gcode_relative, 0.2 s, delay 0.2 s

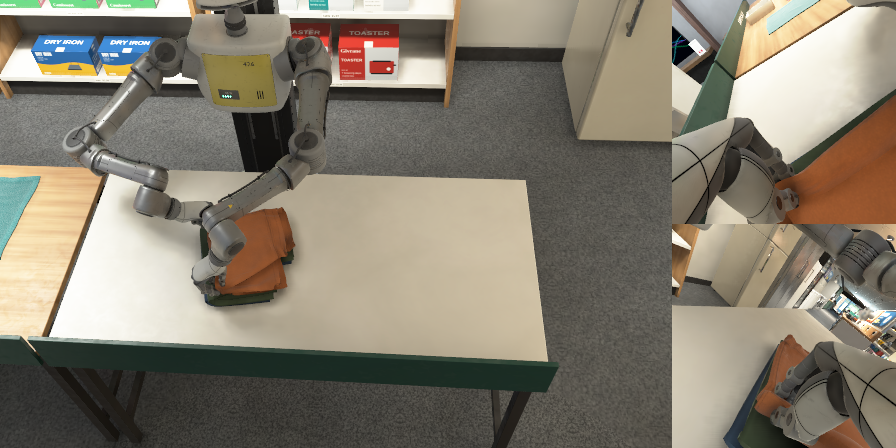R 567 -55 60, -5 17 -98, -28 95 17, 2, tips 17 43 133, 26 61 137, 7 62 135, -12 60 132. L 774 0 59, -5 17 -98, -28 95 18, 2, tips 16 -35 133, 26 -54 136, 5 -54 137, -11 -52 132. Base. Camera 1787 488 1693, -60 -8 -79, -7 100 -4

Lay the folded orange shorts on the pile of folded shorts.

T1 G91 G1 X0.9 Y-1.9 Z-1.0 A0.6 B0.1 C0.0 S0.0
T2 G91 G1 X0.9 Y-1.9 Z-1.2 A0.5 B0.0 C0.0 S0.0
